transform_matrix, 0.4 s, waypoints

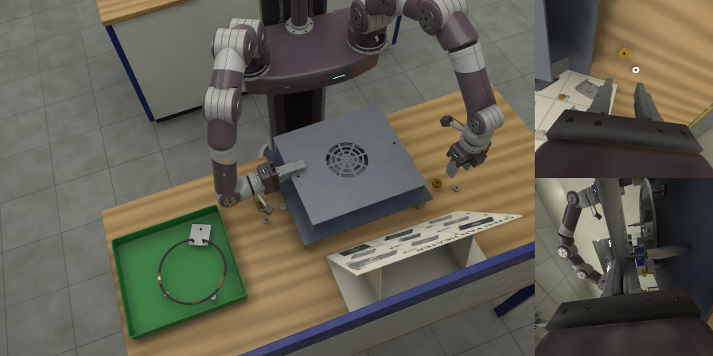R 411 -119 151, -12 99 3, 0 3 -100, 8. L 526 305 145, -1 0 -100, -25 97 0, 40. Base. Camera 1088 -286 1277, -51 5 -86, 22 97 -7
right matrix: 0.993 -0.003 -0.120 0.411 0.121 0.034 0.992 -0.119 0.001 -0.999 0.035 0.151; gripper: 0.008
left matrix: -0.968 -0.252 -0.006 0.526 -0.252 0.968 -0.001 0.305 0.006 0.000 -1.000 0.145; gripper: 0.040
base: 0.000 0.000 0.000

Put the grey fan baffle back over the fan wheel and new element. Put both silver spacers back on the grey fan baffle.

right matrix: 0.993 -0.004 -0.120 0.411 0.120 0.065 0.991 -0.119 0.004 -0.998 0.065 0.142; gripper: 0.000
left matrix: -0.968 -0.253 -0.005 0.526 -0.253 0.968 -0.001 0.305 0.005 0.000 -1.000 0.145
